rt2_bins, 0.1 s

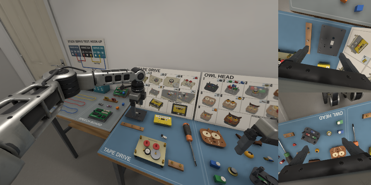R 384 -281 132, 0 0 -100, 0 100 0, 110. L 540 173 81, 0 0 -100, 100 -7 0, 101. Base. Camera 126 28 434, 83 27 -49, 31 -95 0

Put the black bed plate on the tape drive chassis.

0 128 128 128 128 128 128 0 133 131 122 128 128 129 21 128 128 128
